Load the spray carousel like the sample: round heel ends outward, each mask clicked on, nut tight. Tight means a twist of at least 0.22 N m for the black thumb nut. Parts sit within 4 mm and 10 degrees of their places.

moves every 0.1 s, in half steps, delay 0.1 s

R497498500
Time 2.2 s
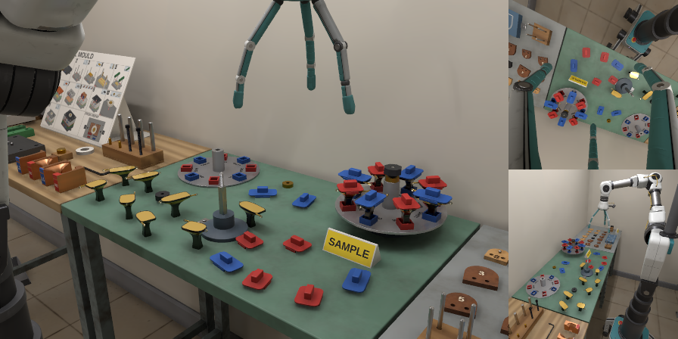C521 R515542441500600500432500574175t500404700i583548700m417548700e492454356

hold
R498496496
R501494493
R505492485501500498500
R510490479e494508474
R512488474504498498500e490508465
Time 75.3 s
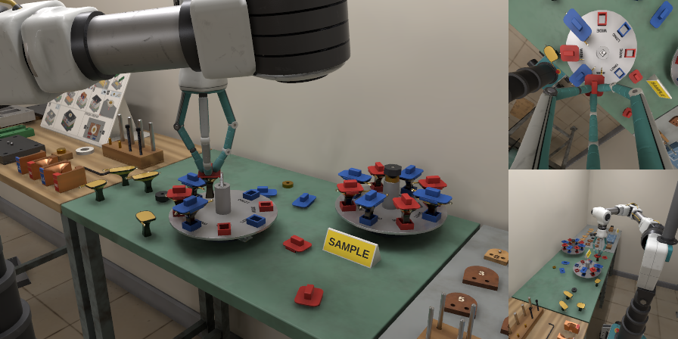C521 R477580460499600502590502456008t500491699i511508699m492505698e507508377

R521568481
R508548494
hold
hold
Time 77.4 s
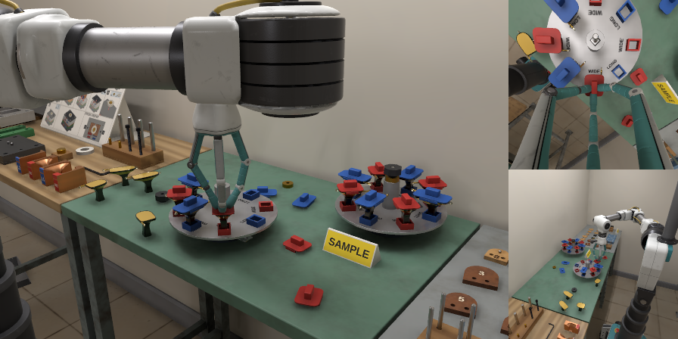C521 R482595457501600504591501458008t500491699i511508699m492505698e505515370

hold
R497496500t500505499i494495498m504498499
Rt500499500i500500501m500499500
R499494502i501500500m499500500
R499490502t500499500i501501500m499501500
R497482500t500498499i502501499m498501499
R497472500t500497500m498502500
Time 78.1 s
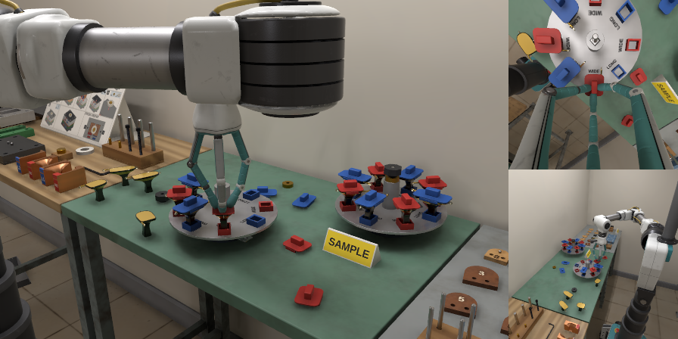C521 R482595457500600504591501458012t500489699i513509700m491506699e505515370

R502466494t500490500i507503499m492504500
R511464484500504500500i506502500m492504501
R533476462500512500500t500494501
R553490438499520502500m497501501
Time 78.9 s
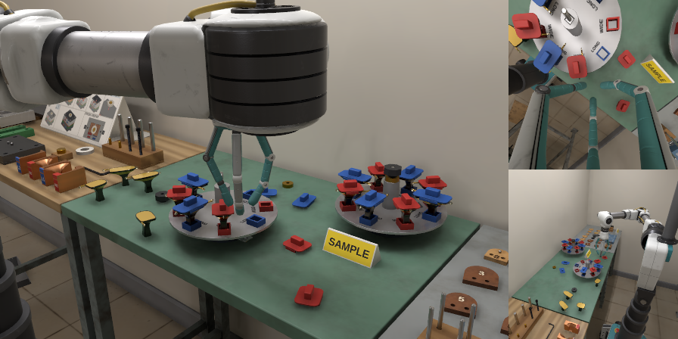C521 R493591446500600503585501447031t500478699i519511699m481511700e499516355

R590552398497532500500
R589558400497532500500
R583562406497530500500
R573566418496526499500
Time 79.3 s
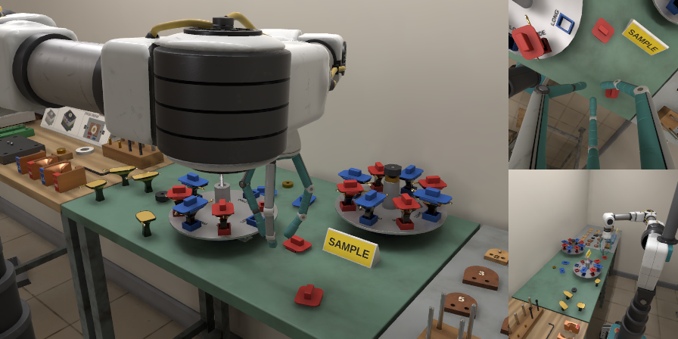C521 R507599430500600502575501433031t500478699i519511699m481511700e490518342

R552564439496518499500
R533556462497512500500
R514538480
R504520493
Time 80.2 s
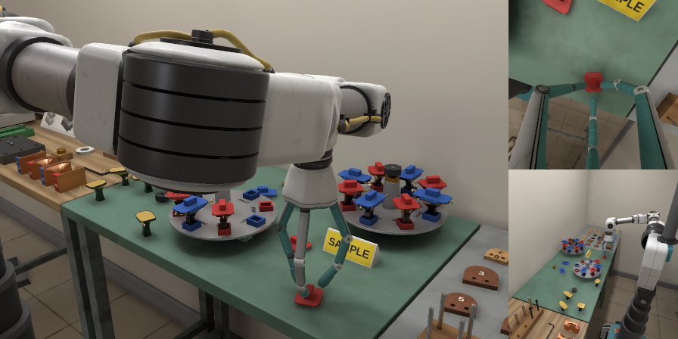C521 R518612418499600500565500424031t500478699i519511699m481511700e486520338

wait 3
R497508503t500505500i497498500m505497500
R497520503
R497526503t500504500i496498500m505497500
R499522502t500505500i496498500m505497500
Ri497498500m505497500
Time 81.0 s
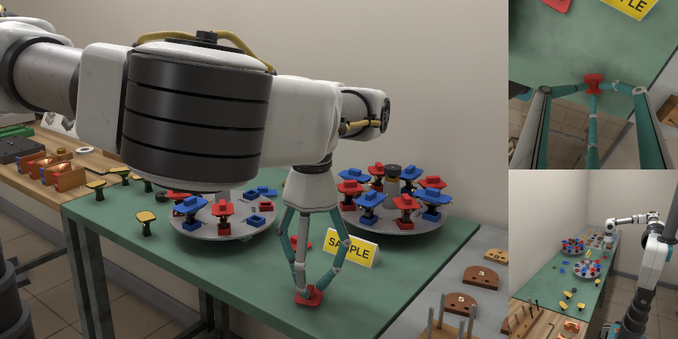C521 R518614419500600500565500424022t500483699i516510699m486508700e486520339

R497504500t500504500i497498500m505497500
R497500500t500504500i497498500m505497500
Rt500505500i497498500m505497500
Rt500501500i499499500m502499499
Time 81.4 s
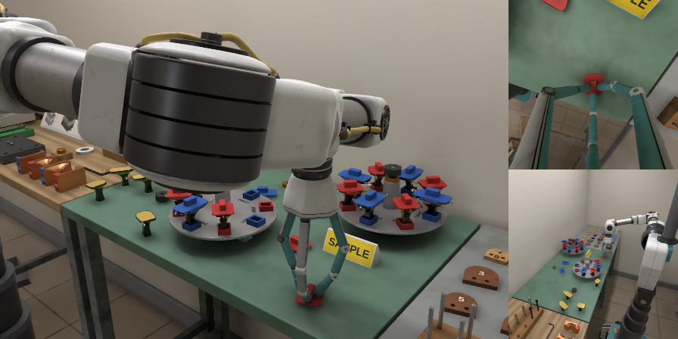C521 R518616419499600500565500424011t500488700i512507699m492505700e487520339

Rt500505498i493496497m508495496
Rt500510495i486492494m514492493
R497494500t500513495i483490493m517490492
R496474502
R493448508501498498500
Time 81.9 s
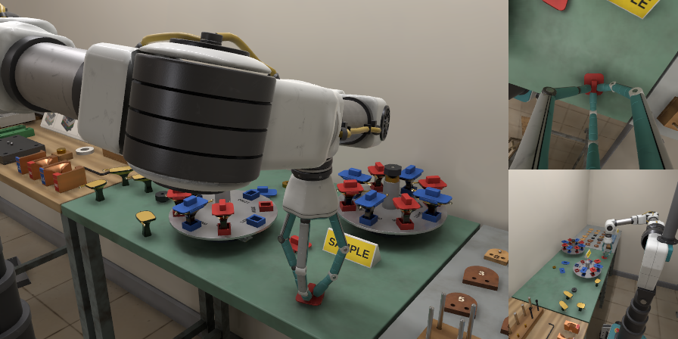C521 R518616419499600500565500424007t500490698i511507699m494503699e486520339

R488420526501492498500
R479400546501484498500
R466398571498474499500
R453402589500468500500e544486551
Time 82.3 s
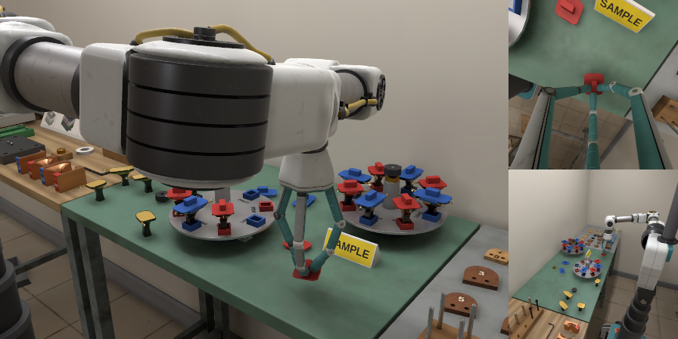C521 R516604423500600501569500427007t500490698i511507699m494503699e487519339

R437416599500462500500e552482563
R423428602501458498500e551476570
R410440599501456498500
R400448596501456498500
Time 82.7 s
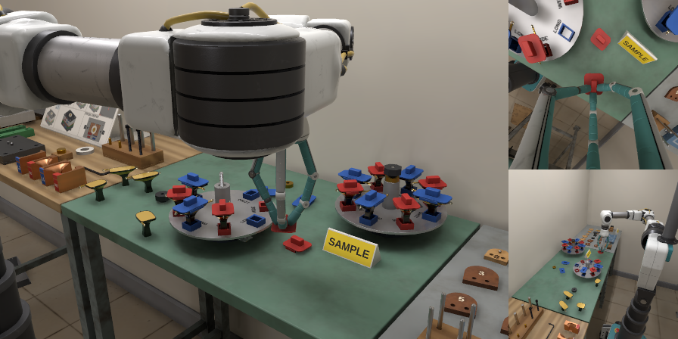C521 R507592438501600501582500443007t500490698i511507699m494503699e494517348

R388458588500458500500
R380464582502458501500
R372470572502460501500i484489493m515492493
R367476566503460500500e535478588
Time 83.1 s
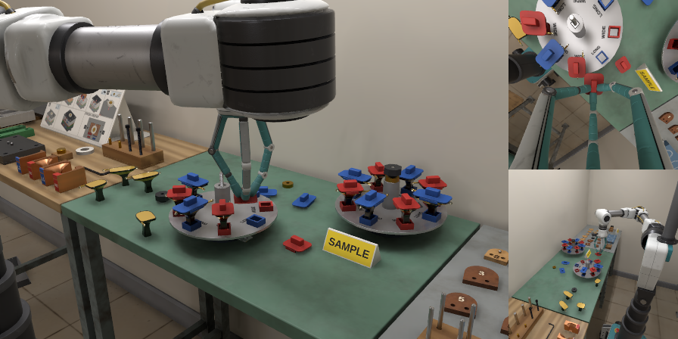C521 R491586452501600501593500463007t500490698i511507699m494503699e502513362

R363486556503462500500
R359494551502462501500t500510497i487491495m513493495
R357506544502464501500t500507497i489492495m510494496
R361518539502466501500
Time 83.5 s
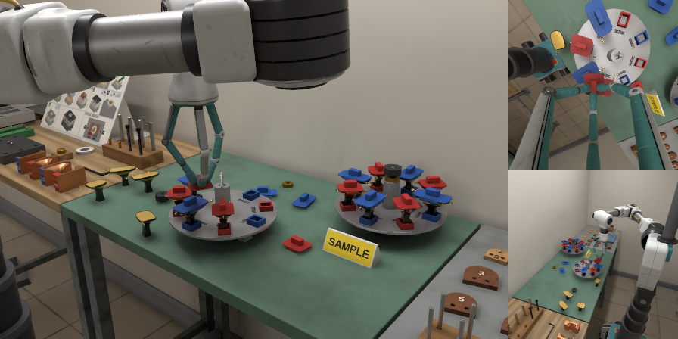C521 R470584461501600502599499483007t500490699i511506699m494504699e508510378

R375536530502472501500e516504614
R394550522502476501500t500508498i489493496m510495496
R423560513
R452560507502490501500
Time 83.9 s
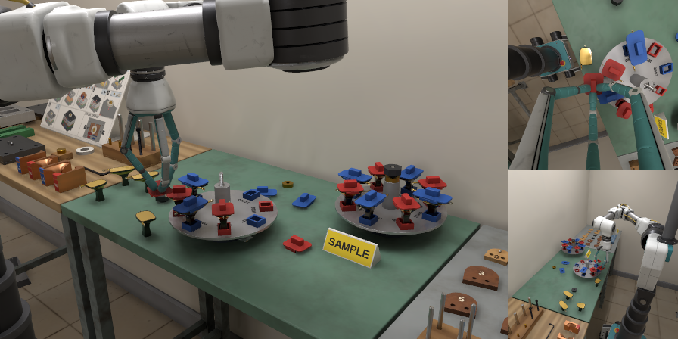C521 R451589466501600503600500498007t500489699i511506699m494503699e511510398

R475544502
hold
hold
hold
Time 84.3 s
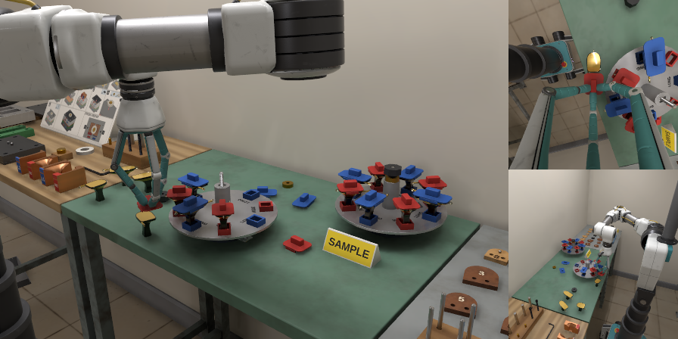C521 R447596466500600503600500501007t500489699i511506699m494503699e511514404

hold
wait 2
R491506513497500500500
R484516525
R475528542496500499500
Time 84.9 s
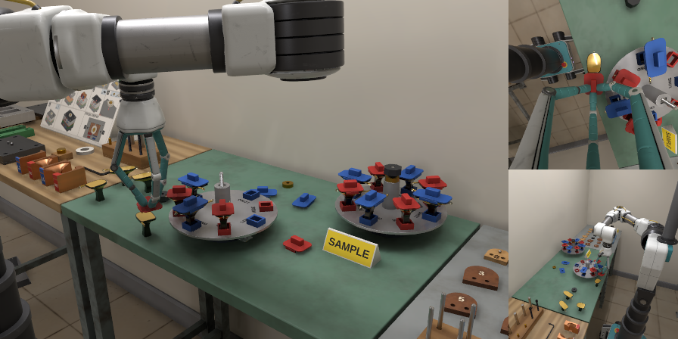C521 R447597467500600503600500501007t500489699i511506699m494503699e511514405

R471534552496500499500
R472534548
R477530536
hold
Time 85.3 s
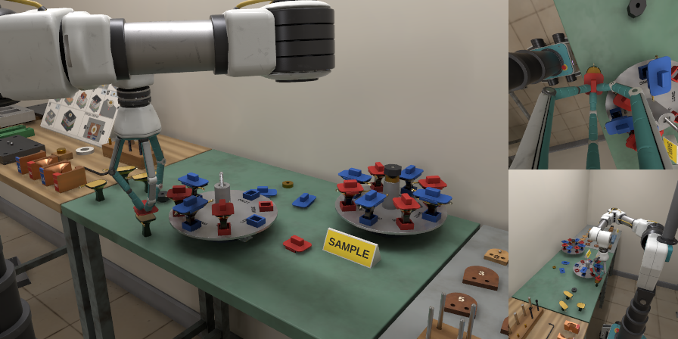C521 R443602474500600501600500501007t500489699i511506699m494503699e511517417

R492510509500500500500
Ri489492495m509494496
hold
R497498500
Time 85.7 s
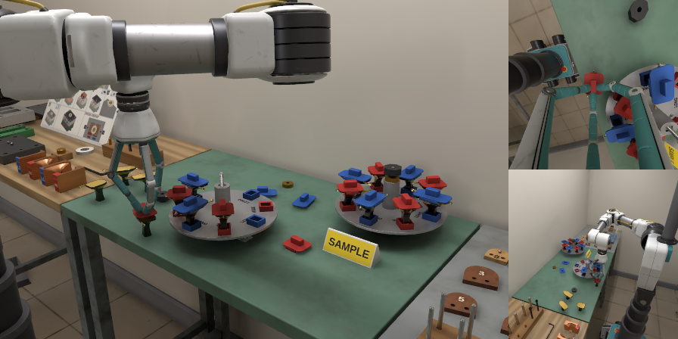C521 R442604476500600501600500501007t500489699i511506699m494503699e510519420

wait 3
R497500500
R498502499500498500500
R498506499e501496493
R498510499499498502500e500498494
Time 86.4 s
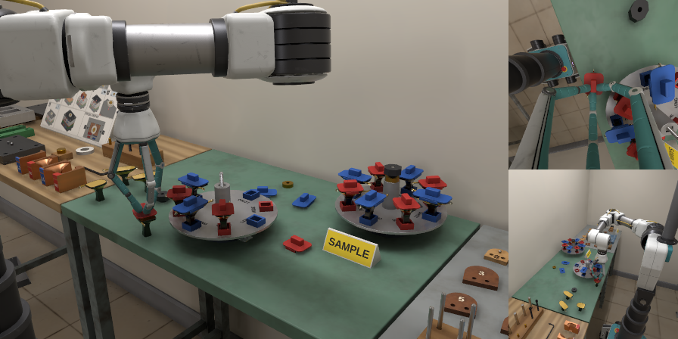C521 R442604475500600501600500502007t500489699i511506699m494503699e510519420

R499512502t501509497m509495497e501502493
R497514500
R497514500
R497516500
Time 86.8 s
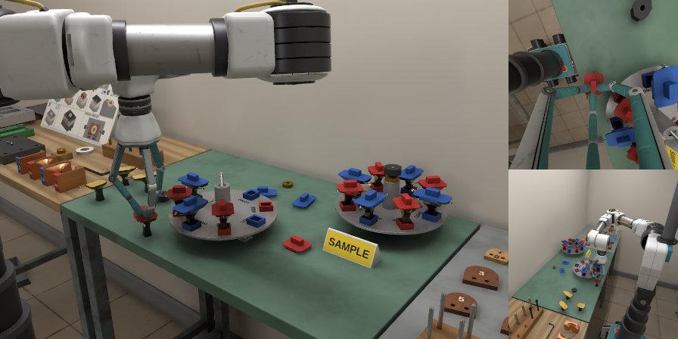C521 R442606476499600500600501502007t500489699i511506698m494503699e510519420

R497520500t501511496i487490494m512493495
R497524500t501512496i486489494m513492495
R497526500i485491495m516491493
hold
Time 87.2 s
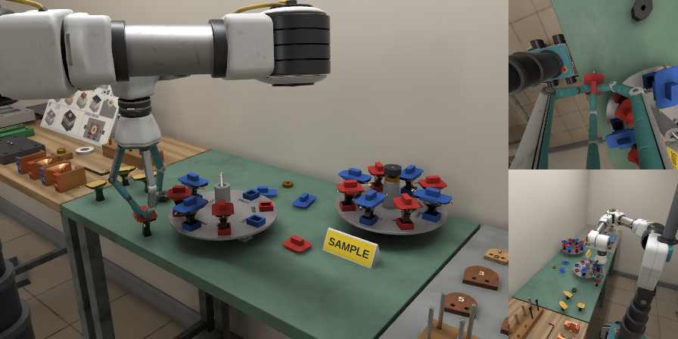C521 R442607476499600501600501502006t500490698i511506698m494503698e510520420

hold
hold
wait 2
R500498500
R500468500
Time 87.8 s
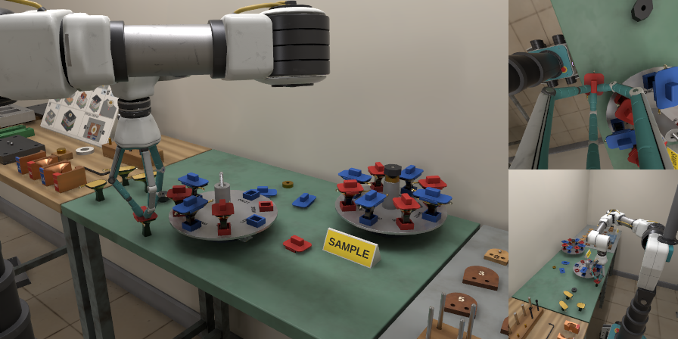C521 R442607476499600501600501502006t500490698i511507698m494503698e510520420

R505426504498502499500
R509386508500504500500t500512496i484490494
R520362517500510500500t500510497i487492495m513493495
R536362526500514500500e498426469
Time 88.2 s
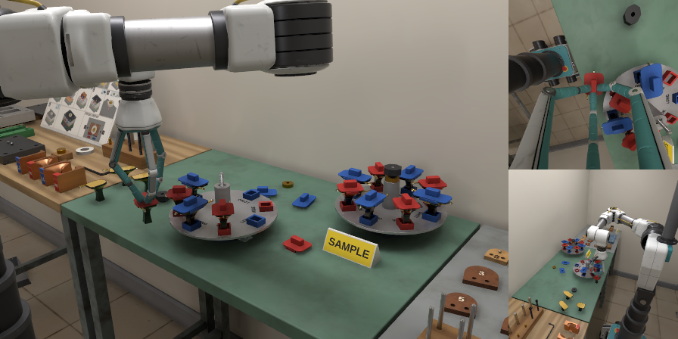C521 R443596476499600500600501501006t500490698i511507699m495503698e510516419

R557378538498522499500t500511496i486491494m514492494
R575400551500528500500t500512495i484490493m516491493
R594432562500536500500
R608462571500540500500t500510497i487492495m513492495
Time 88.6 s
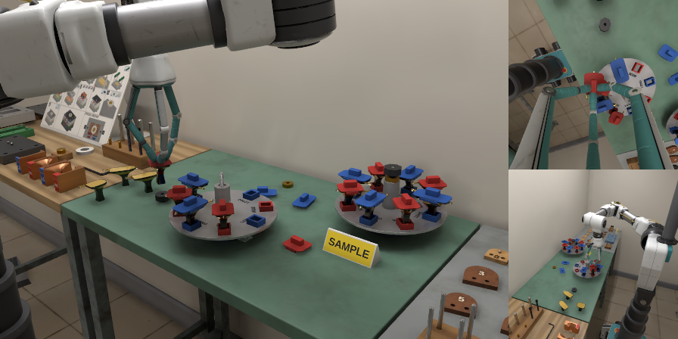C521 R452578482499600500599501489006t500490698i511507699m495503699e510505415

R617492576500542500500t500507498i489493496m510494496e501504493
R615518575500542497500e500510506
R599546563500536497500
R576566549500528497500t500509497m511494495
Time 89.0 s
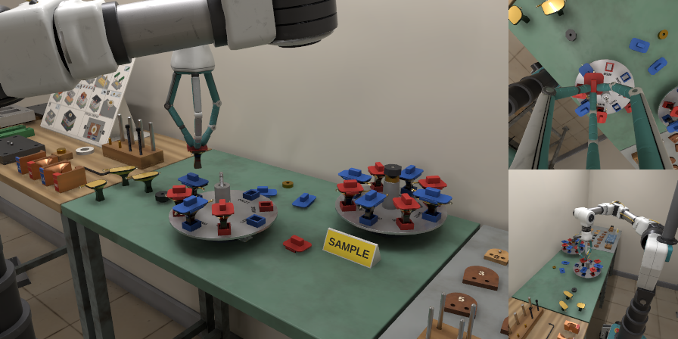C521 R470577494499600500595501468007t500489699i511507699m494503699e510505414

R549574532501518498500t500510497i487491495m513493494
R526570519t500511496i486491494m514492493
R511550509501506498500
R502528504
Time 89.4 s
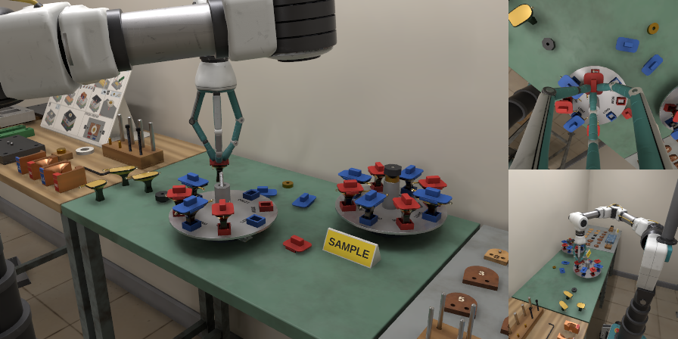C521 R478588499499600500591501458006t500490698i511506699m495503699e510510416

Ri485491494m513492494
R497502500501500498500
hold
hold
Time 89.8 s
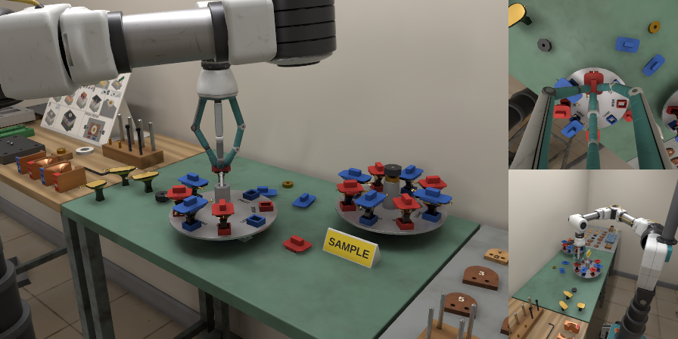C521 R479590499499600500590501457006t500490698i511506699m495503699e511512417

R497498500
R496502499501500498500
R497506497501502496500
R497510497
R497512497
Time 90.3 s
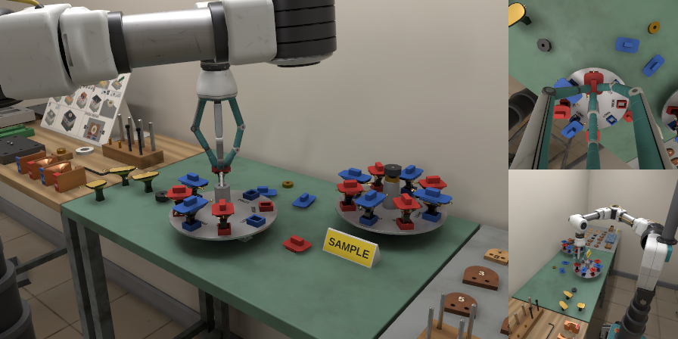C521 R479591499500600501590500457006t500490698i511506699m495503699e511512416

R496512499501500498500
R496512499
R497512500
R497514500
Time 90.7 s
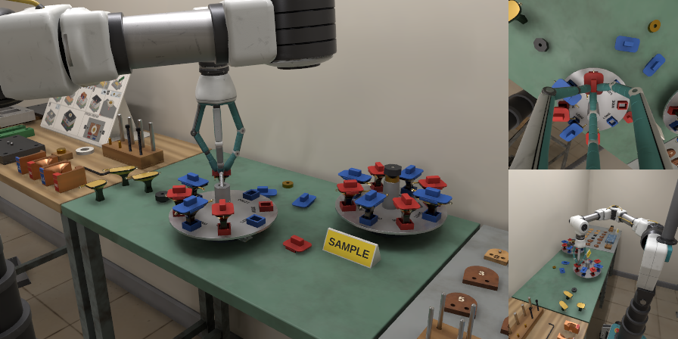C521 R479593499501600502590499457006t500490698i511506699m495503699e511512416

hold
hold
hold
hold
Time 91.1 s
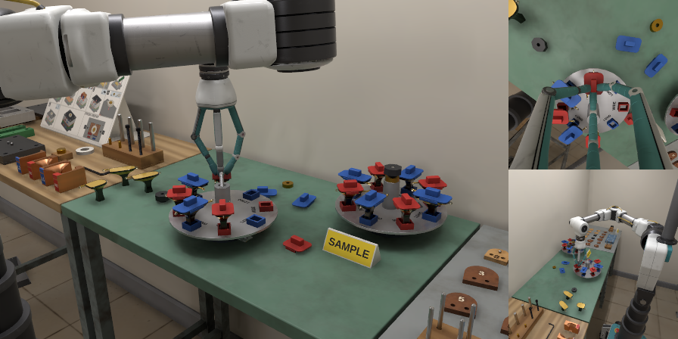C521 R479595499501600502590500457006t500490698i511506699m495503699e511513416

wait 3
R498500499
hold
hold
R497498500t500505498i492495497m507496497
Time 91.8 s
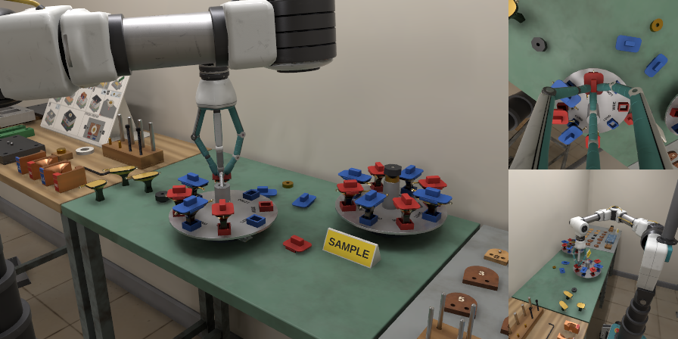C521 R479595499501600502590500457006t500490698i511506699m495503698e511514416

R497496500t500499500i500500501m500500501
R497494500i501500500m499500500
R497492500t500499500i501501500m499501500
R497484500t500499500i502501499m498501499
R498474499t500498500m498501500
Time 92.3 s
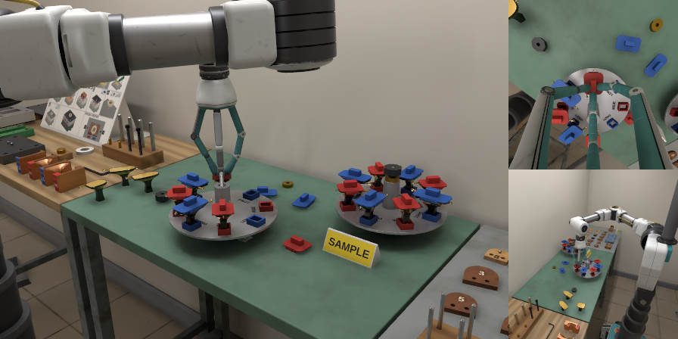C521 R479595499501600502590500457010t500488699i513507699m493504699e511513416

R504466493500496500500t500491500i507504500m489506500
R516464482500490500500m489506501
R537474460500480500500t500494501i504502501e503486444
R560488439500468500500m497502500
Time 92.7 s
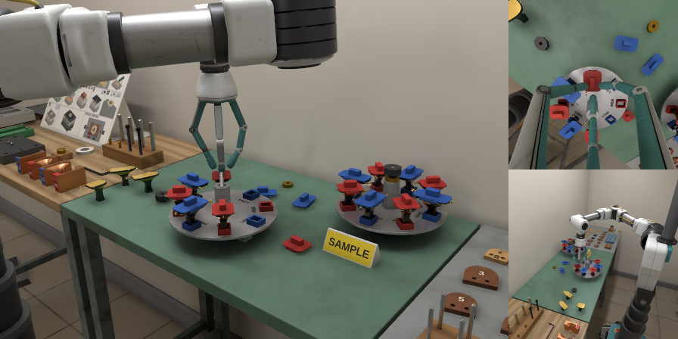C521 R480591498501600502591500459027t500480699i519511699m484509699e511512414

R580508419499458502500
R592522408499452502500
R597534402497450500500
R600540401497448500500
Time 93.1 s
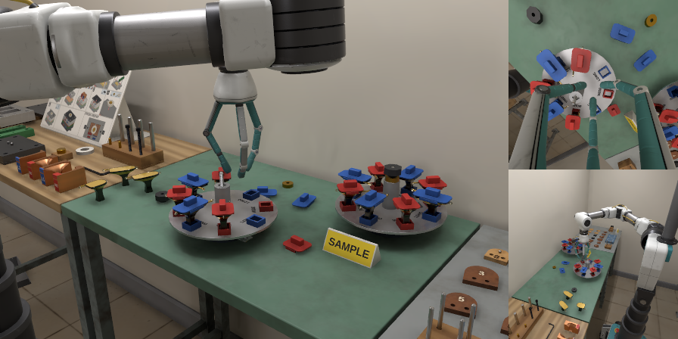C521 R491591487500600502597500477031t500478700i520511700m481511699e511512400

R599546400497448500500
R597554402497450500500
R589564408498454499500e481522418
R579570420498458499500
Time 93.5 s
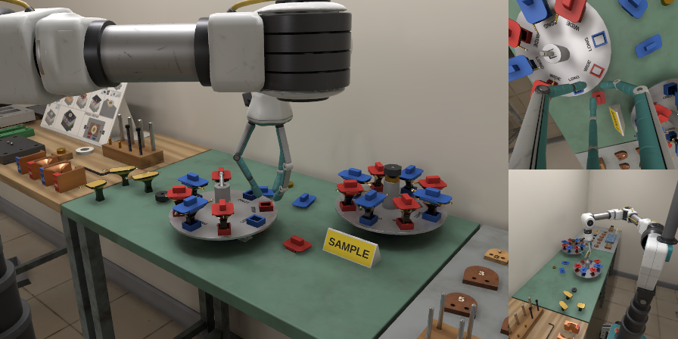C521 R507598472500600501600500504031t500478700i520511700m481511699e509516383

R557570443498470499500
R533562465498480499500
R514542483
hold
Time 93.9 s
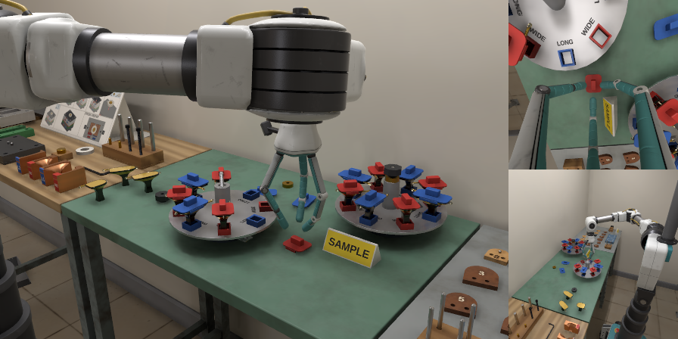C521 R517609462500600500597500522031t500478700i519511700m481511699e507519375

hold
hold
hold
R497510500t500503500i497498500m502499501
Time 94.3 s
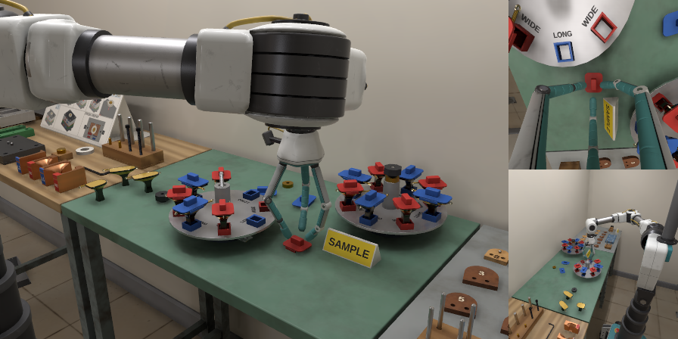C521 R518612461500600500597500524031t500478700i519511700m481511699e507520375

R499522502t500505500i495497500m504498501
R499526502t500505500i495497500m504498500
R499522502t500505500i495497500m505497500
R497512500t500505500i495497500m505497500
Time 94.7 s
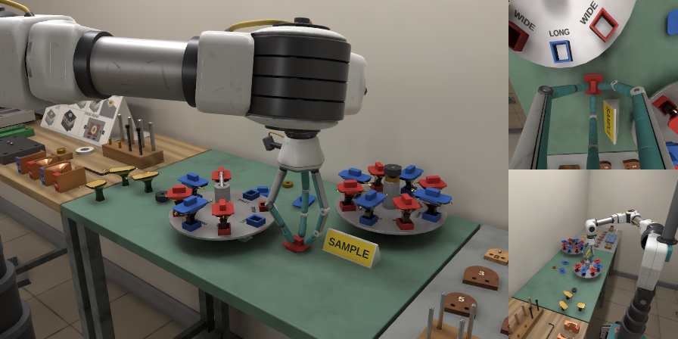C521 R518615461500600499597500524021t500483700i514508700m485509700e507521375

Rt500505500i495497500m505497500
Rt500505500i495497500m505497500
Rt500500499i499500500m505497500
Rt500503498i496497498m504498498
R497500500t500509497i489493495m509495495
